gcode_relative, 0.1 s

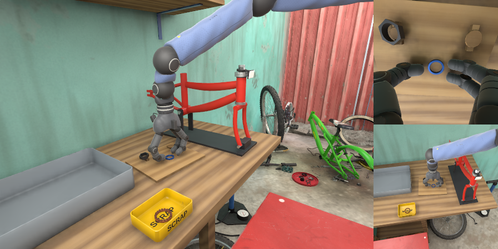R 924 11 798, -1 0 -100, -41 -91 0, 44, tips 0 -34 159, 15 32 160, -15 33 160. Base. Camera 586 673 1169, 35 -88 -32, -93 -35 -4

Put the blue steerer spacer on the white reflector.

G91 G1 X-0.1 Y-0.2 Z-0.9 A0.0 B0.0 C0.0 S19.8
M100 (thumb) 0.0 4.0 0.0
M100 (index) 0.0 -4.3 0.0
M100 (middle) 0.0 -4.0 0.0
